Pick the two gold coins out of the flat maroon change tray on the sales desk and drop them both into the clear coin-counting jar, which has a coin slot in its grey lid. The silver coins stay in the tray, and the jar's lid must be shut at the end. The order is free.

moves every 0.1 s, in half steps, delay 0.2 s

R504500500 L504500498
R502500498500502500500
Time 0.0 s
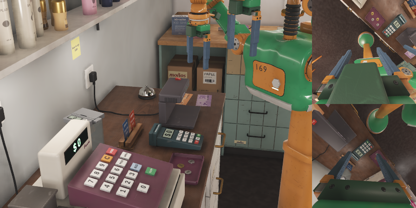C524 R535610585500600500552501415080e551563631 L558581522500600500448500586080e603543510

R498500498498508500500
R494504498492516502500
R488506495486528501500
R480510493482540499500e503522518
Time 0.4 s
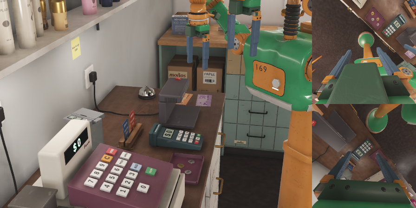C524 R534610585500600498547498412080e551564632 L558581522500600500448500586080e603543510

R475512491478550497500e505526520
R471516486474558495500e501536522
R465520482471566490500e495548522
R461524476469570486500e491554520
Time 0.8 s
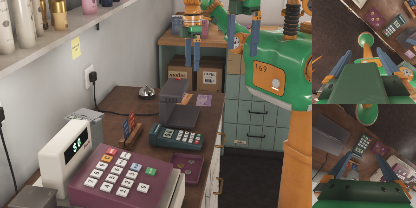C524 R528613583499598482513482403080e551570636 L558581522500600500448500586080e603543510

R460528466465572480500e487558515
R462530456465574474500e479564509
R465532446468572468500e474562500
R468532432470568464500e467558490
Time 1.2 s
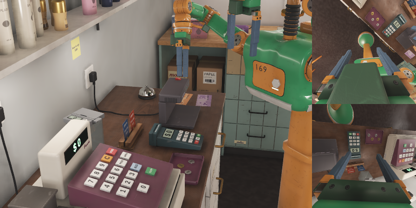C524 R519619577498591458459461417080e548583640 L558581522500600500448500586080e603543510

R473532420472562462500e461556480
R481532409476558461500e458548470 Le500498500
R490530401480552461500e454534461
R498526394484548461500e451520453
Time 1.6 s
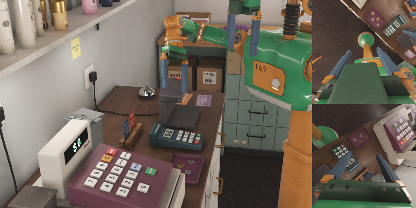C524 R513627561499581442418466454080e540595635 L558581522500600500448500586080e604543510

R508524398490542465500e453512445 L504500500
R513520407496536470500e457500445
R517520415500532474500e461488444
R516520427503530480500e467480446
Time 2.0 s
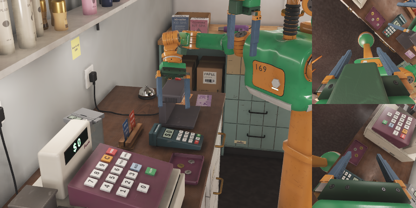C524 R513632540501577436402489484080e530598624 L558581522500600500448500586080e603543510

R514518437505528486500e473474448
R511516449504526492500e481468453 Le498502500
R506516460504524496500e486466457
R502516472504522498500e492468465
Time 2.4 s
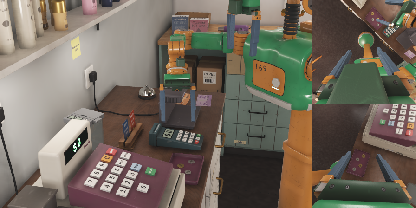C524 R514637526497579439400500505080e524592612 L558581522500600500448500586080e604543510

R499512480504518498500e494472466
R497508486504514500500e496476472
R496506492504512502500e499476482
R498504496502508502500e501482488
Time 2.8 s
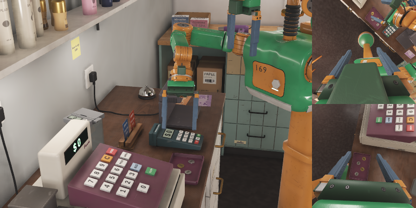C524 R513639521490582443402501519080e522586605 L558581522500600500448500586080e603543510

R500502498
hold
hold
hold
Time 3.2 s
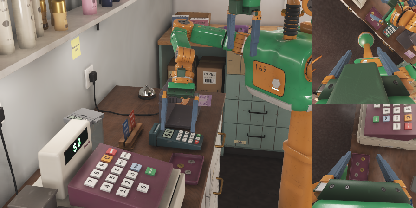C524 R513640520487582444403500523080e522584603 L558581522500600500448500586080e603543510

hold
hold
R506498498
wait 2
R504500500
hold
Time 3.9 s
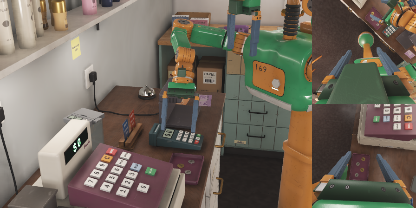C524 R513640520487582444403500523080e522584603 L558581522500600500448500586080e603543510

hold
R502506500 L504506500
R502518500e500520498 L504520500e498518498
R504534500e500536498 L504536498e498536498
R504548500e500546498 L504548498e500546498
R502552498e498548496 L502552498e502544496
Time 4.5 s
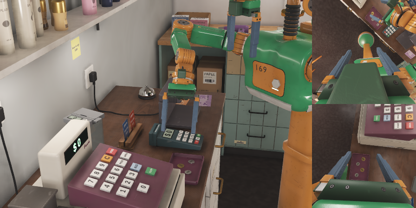C524 R513643520487582444403500523080e522588603 L558584522500600500448500586080e604547510

R502546498e498544498 L502546500e500542498
R504540500e500540498 L504542500e498540498
R504538500e500540498 L506540500e498542498
R504538500e500542498 L504538500e498544500
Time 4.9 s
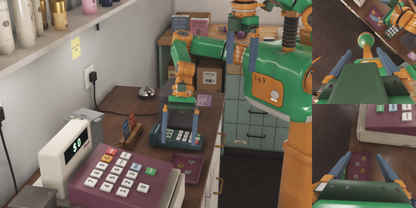C524 R513653520487582444403500523080e522597603 L558594522500600500448500586080e604556509

R502536500e500542498 L504538500e496544502
R502528500e500536500 L502530498e492544506
R502514500e500520498 L502514498e492528504
Le496510502
